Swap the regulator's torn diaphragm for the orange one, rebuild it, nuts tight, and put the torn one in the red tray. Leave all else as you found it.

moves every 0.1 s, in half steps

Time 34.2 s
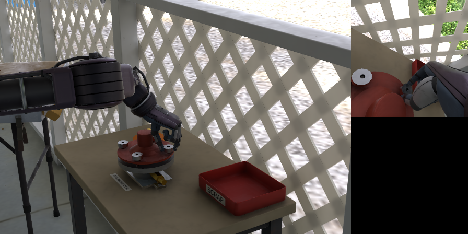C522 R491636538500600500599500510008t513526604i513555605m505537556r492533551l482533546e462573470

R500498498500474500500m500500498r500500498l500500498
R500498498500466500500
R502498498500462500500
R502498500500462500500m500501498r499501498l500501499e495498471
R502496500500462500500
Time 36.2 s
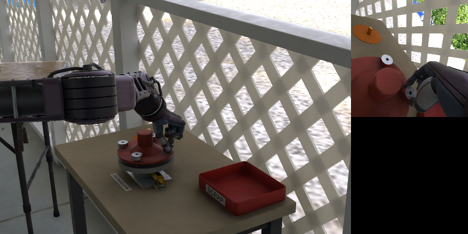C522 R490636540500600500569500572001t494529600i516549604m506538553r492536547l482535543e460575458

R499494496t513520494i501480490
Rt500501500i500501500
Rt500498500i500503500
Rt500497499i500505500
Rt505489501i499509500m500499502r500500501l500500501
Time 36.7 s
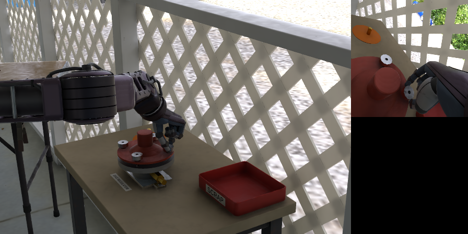C522 R491636539500600500569500572007t494526600i517554604m506538553r492536547l482535543e460575458

Rt512488504i498511501m500499506r500499504l500499504
Rt514491504i497512501m500498506r500499503
Rt512497503i497504501m500499506r500499505
R498498500t507500501i498498500m500500504r500499504l501498503
R502498498t504501501m500501503r500499504l501499503
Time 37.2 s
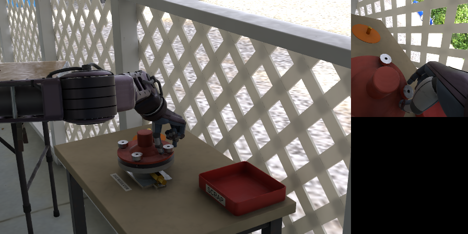C522 R491636539500600500569500572021t510516604i513563605m506536561r492534553l482533548e460575458

Rr500500502l501499503
Rt502500500r500500502
Rr500500501
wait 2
R498480500
R496460501
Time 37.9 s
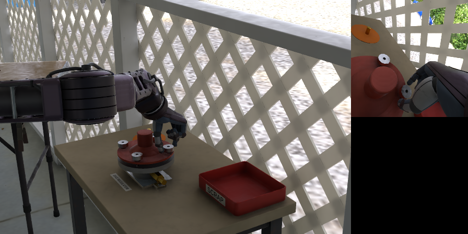C522 R491633538500600500569500572020t512516604i513562605m506537562r492534556l482532550e460575458

R492436512497498496500e496470501
R484426523495496495500
R473434550493496493500
R462458568493496493500
R457498577492496491500
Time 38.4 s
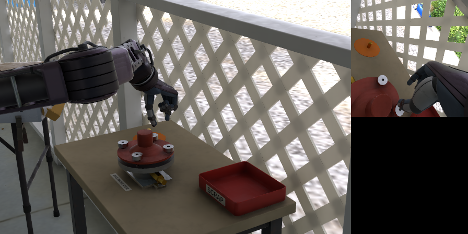C522 R486620548505600496567500574020t512516604i513562605m506537562r492534556l482532550e460567464

R460532570492496491500
R470556548
R484564525497498496500
R493558507e504516522
R496546501500498498500e503512514
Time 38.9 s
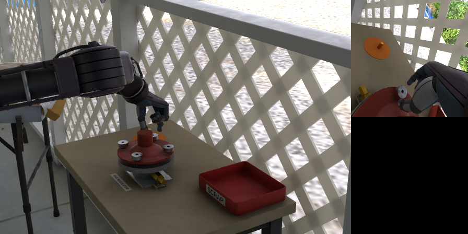C522 R482633556508599492566500575020t513516604i513562605m506537562r492534556l482532550e462569477

R496526501e501508508
Re502508498
hold
hold
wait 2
Rt500504500i500495500
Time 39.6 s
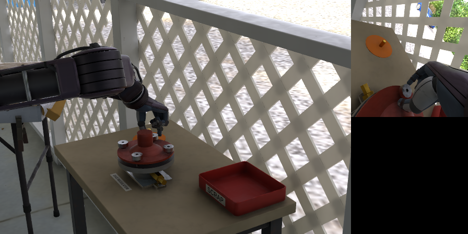C522 R482636557509599492565500576020t513517604i513562605m506537562r492534556l482532550e462570478

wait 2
R498498500t500503500i500495500
Rt500503500i500495500
Rt500503500i500497500
Rt500504500i500501499
Rt501515496i502483494m500500499r500500499l500501499
Rt503530487i506468484m500500497r500500497l500500498
Rt505540476i509459473
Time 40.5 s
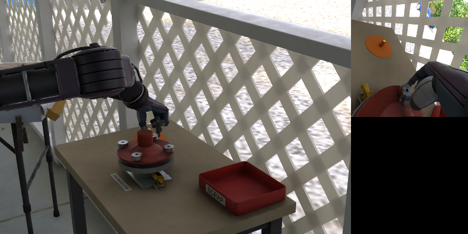C522 R482636557509599492565500576009t513524604i513554605m506537560r492534554l482533548e462570478

Ri509460474m500500497l501500498
Rt506540477m500500497r500500498l501501498
Rt506539477r500500498
R498496500m500500497r500500498l500500498
hold
Rm500500498r500500498l500500498
R498496500m500500498r500500498
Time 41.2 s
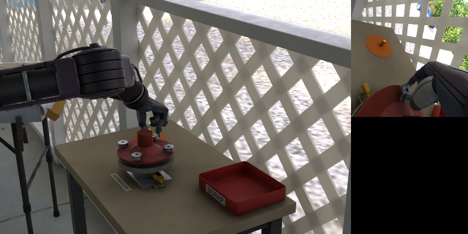C522 R482636556509599492565500576008t513525604i513555605m506537554r492534550l482533544e462570477

hold
hold
R498496500500486500500m500501499r500501499l500501499
R500496500500472500500
R500494498500464500500
R502496500500462498500
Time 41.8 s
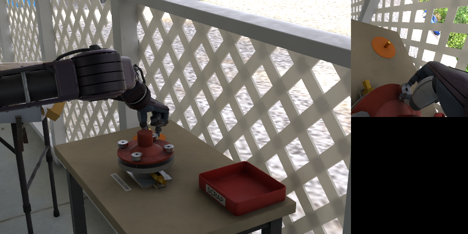C522 R482635556510599494554500584008t516525604i513555605m506538553r492534548l482534543e462571475

R500496500500462498500r499501499l500501499
R500496500500462500500
R498496502500464500500t499538478
R496496503500468500500t497537478i509459473r500501499
R494496503502470500500
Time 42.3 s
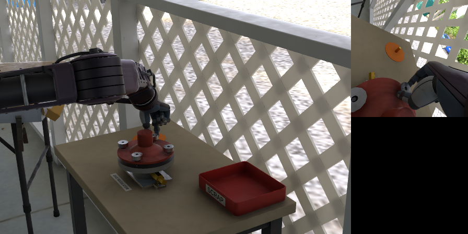C522 R482635556512599496527500596007t521527603i513555605m506538553r491535547l482535542e462571472

R492496503502472500500
R491496504500474500500
R489496504500476500500t492536479i509458472
R487496505500478500500e500500500
R484496503500480500500
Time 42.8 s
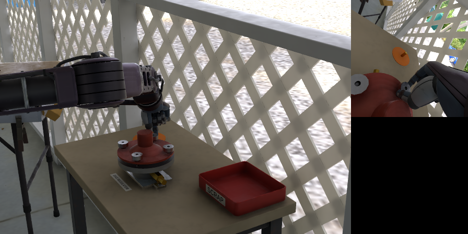C522 R483635556512599499508500600006t523527603i512555605m506538553r491536547l482535542e462573471

R484496503500484500500t490536479
R484496503500486502500
R484496503
R486496503t492535479i509456470
hold
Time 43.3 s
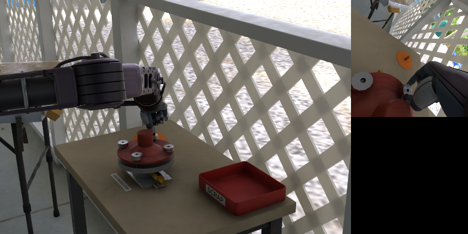C522 R481636556512599500500500600008t507526603i513555605m506538553r491536547l482535542e462573471

Rt506536479i508457471
Rt512535481i506459474
Rt509519494i502478491
Rt504499501i499502500
Rt503492502i499506500
